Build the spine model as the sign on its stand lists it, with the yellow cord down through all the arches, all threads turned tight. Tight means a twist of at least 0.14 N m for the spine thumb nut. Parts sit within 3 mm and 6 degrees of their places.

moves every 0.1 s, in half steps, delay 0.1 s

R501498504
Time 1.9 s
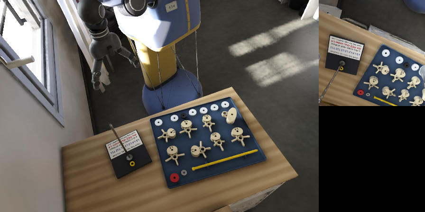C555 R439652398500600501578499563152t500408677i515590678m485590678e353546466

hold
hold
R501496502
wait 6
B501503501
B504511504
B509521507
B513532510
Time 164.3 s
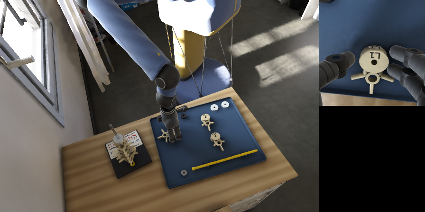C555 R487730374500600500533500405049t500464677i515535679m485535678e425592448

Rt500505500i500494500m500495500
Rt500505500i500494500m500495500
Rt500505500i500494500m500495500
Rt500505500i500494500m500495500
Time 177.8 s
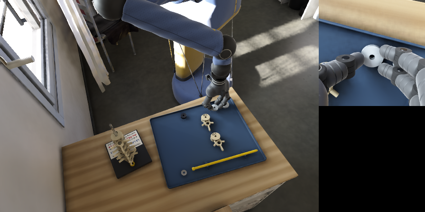C555 R543730408500600500590500543019t500478677i515519678m485520679e450591426

Rt500506500i500494500m500494500
Rt500507499i500494499m500494499
Rt500506500i500499500m500494500
Rt500504498i500495498m500496498
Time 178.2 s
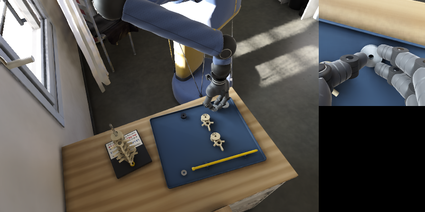C555 R543730408500600500590500543011t500483678i515517679m485516679e450591426

Rt500509496i500491497m500493497
Rt500514494i500487495m500489495
Rt500514494
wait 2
Ri500488495
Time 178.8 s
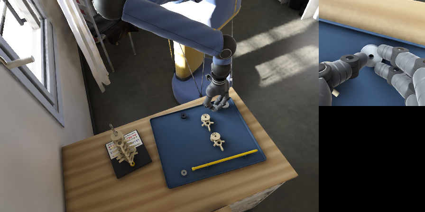C555 R543730408500600500590500543011t500483677i515517679m485515679e450591426

Rt500508496i500493497m500494497
Rt500500499i500499499m500501499
Rt500497499i500503499m500504499
Rt500496500m500505500
hold
R501494502t500495501i500503500m500503500
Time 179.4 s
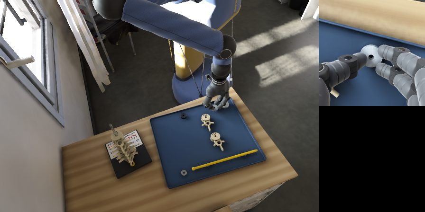C555 R543730408500600500590500543016t500480676i515519678m485519678e450591426

R501482502t500495501i500502500
R501466504t500497500
R499452504t500501500
R499452504
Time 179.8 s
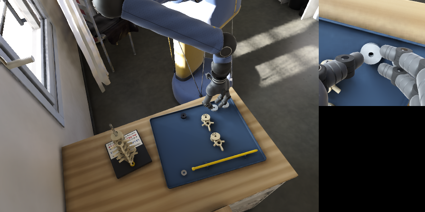C555 R543725408500600500590500543023t500476677i515521678m485521678e449587428

R501462502
R500474500
hold
hold
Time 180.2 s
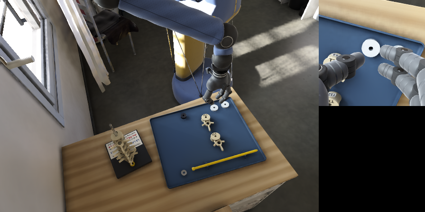C555 R543718408500600500590500543021t500478677i515521678m485521678e448583431

hold
R501496504
hold
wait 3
R501510502500504500500
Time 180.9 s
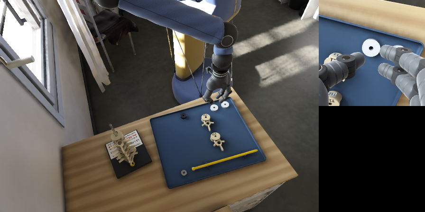C555 R543718408500600500590500543021t500478677i515521678m485521678e448583431

R499524502500506500500
R498538501500506500500e502526485
R500544500500506500500
R501536502
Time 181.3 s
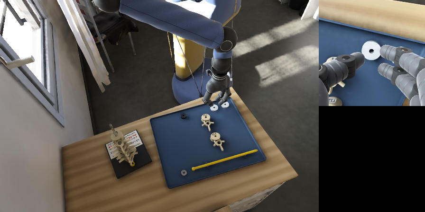C555 R543725407500600500592500539021t500478677i515521678m485521678e450588427

R501522502
R499510504
hold
hold
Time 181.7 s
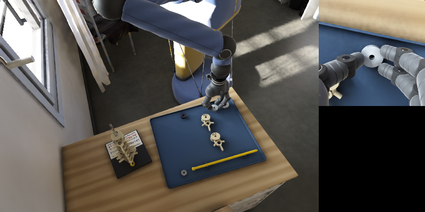C555 R542730408500600501592500538021t500478677i515521678m485521678e450591426

Rt500504500i500496500m500496500
Rt500505500i500495500
Rt500505500m500496500
Rt500505500i500499500m500495500
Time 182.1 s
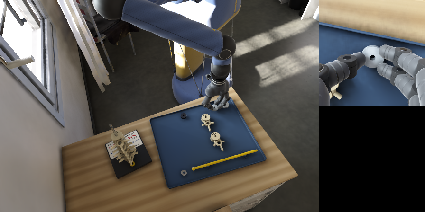C555 R543730408500600500592500538015t500481677i515519678m485519678e450591426

R501498502t500505500m500501500
Rt500505500m500501500
Rt500502499i500497499m500497499
Rt500506497i500493498m500492498
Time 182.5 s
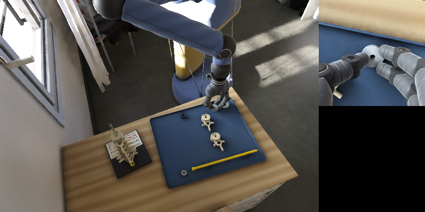C555 R543730408500600500592500538011t500485677i515520679m485519678e450591426

Rt500511494i500489496m500488496
Rt500513494i500488496m500487496
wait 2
R501476502
R496450501
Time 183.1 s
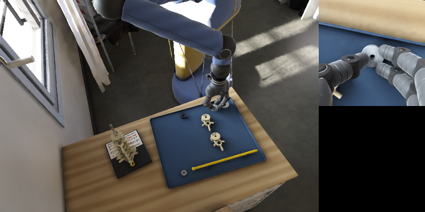C555 R543728407500600500592500538011t500484676i515519679m485517679e449590427

R485424492
R472408481
R451410466e471434562
R432422450e471438566
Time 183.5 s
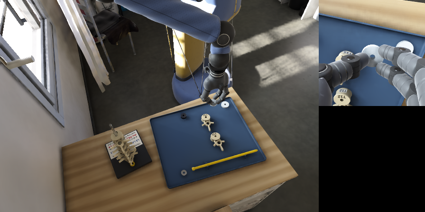C555 R536710403500600500592500538011t500484676i515519679m485517679e444576438

R421426439e471446566
R413426435e476452563
R410424431e483454557
R410424431
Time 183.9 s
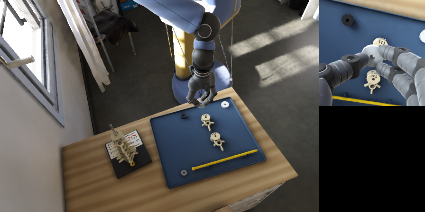C555 R518695388501600501592499539011t500484676i515519679m485517679e439565453

R411424433499502502500
R411424433
R410424431
R410424431
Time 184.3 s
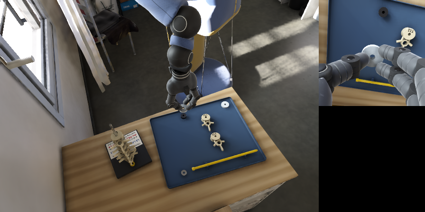C555 R497678372501600500593499538011t500484676i515519679m485517679e439557461

R411424433e527466507
R411424433e532468497
R411424433e538472487
R411426433e544478479
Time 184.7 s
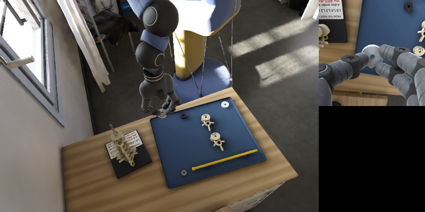C555 R477662357501600501593499538011t500484676i515519679m485517679e445549462

R409426434e548482470
R406430437e552488463
R402442446e547496460
R400460461e533506462
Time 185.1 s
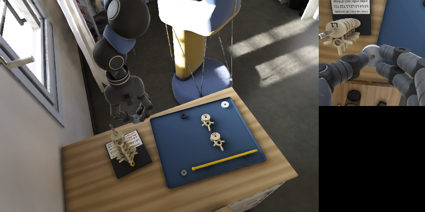C555 R456648343500600500593499538011t500484676i515519679m485517679e456545457

R411476477e518512468
R435490489e508516475
R462496498e503514481
R484498502e503510487
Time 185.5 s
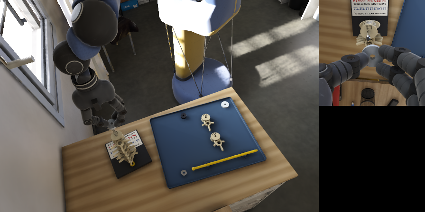C555 R441645339500600500593500538011t500484676i515519679m485517679e458546453

hold
hold
hold
R494506516498502499500
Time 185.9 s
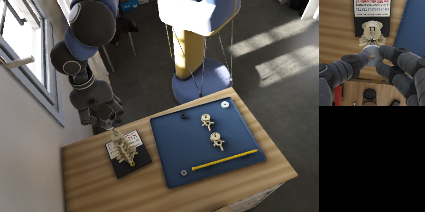C555 R441645339500600500593500538011t500484676i515519679m485517679e458546454

R488514530497502497500
R485518529496500495500
R493520519
R500518508
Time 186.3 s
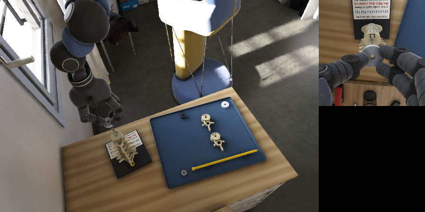C555 R438649343502600498593499537011t500484676i515519679m485517679e449548460

R501512502
R501506502
hold
hold
